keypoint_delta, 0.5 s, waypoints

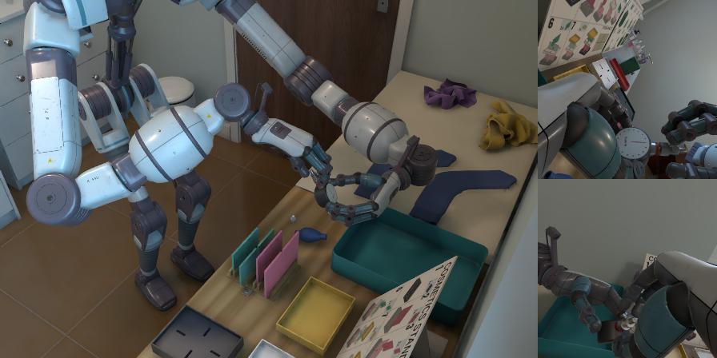R 104 797 948, 44 90 -1, 67 -33 -66, 38, tips 21 29 153, 33 87 154, 9 87 155. L 156 856 935, -100 1 7, 7 -26 96, 47, tips 22 -23 153, 29 -93 155, 6 -89 154. Camera 1769, 0 65 76, 100 0 0

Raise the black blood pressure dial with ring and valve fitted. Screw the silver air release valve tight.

R513497524452503394490511510t500500500i500501500m500500500 L500500499499507488501500517t501462489i500526494m500511497
